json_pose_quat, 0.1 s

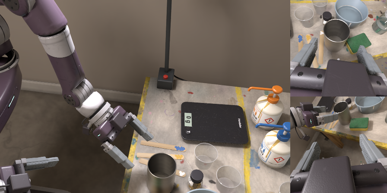R 369 -158 210, 66 56 -50, 53 -82 -21, 94. L 521 8 135, 76 -29 -58, -36 -93 0, 94. Camera 598 -463 839, -9 69 -72, 99 15 2
{"right": {"position": [0.369, -0.158, 0.210], "rotation": [0.230, -0.843, -0.195, -0.445], "gripper": 0.094}, "left": {"position": [0.521, 0.008, 0.135], "rotation": [0.084, 0.874, -0.162, 0.449], "gripper": 0.094}}

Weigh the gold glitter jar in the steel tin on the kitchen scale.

{"right": {"rotation": [0.229, -0.843, -0.196, -0.446]}, "left": {"position": [0.528, 0.006, 0.129]}}
